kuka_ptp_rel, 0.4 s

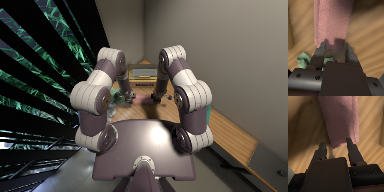R joints -17 43 30 110 0 -12 -71, 374 -90 859, 15 5 -99, 99 -3 15, 50. L joints -15 37 41 102 0 -9 -76, 379 106 859, 15 -4 -99, -99 2 -15, 49. Torso joints 801. Base. Head 0 63. Camera 6 0 1656, 45 0 -89, 0 -100 0

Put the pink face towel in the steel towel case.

R: PTP_REL {A1 -0.10, A2 4.00, A3 0.96, A4 -2.99, A5 0.03, A6 -1.96, A7 0.07}
L: PTP_REL {A1 -0.46, A2 3.47, A3 1.71, A4 -1.93, A5 0.42, A6 -3.25, A7 0.04}
